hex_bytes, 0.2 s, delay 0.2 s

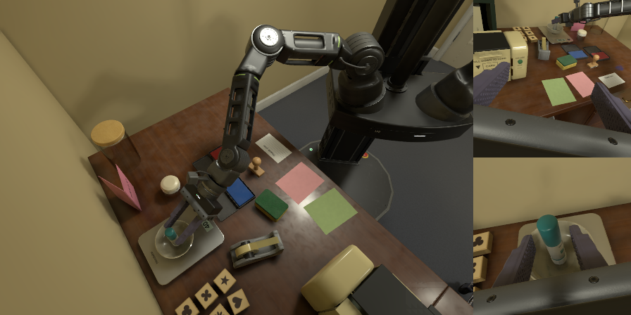R -180 677 221, -63 55 -54, -65 0 76, 48. L 591 452 288, -92 37 -10, -10 3 99, 110. Camera 774, -1 82 57, 100 2 0

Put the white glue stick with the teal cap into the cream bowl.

8407F067F8008008005D9800800800800800800000
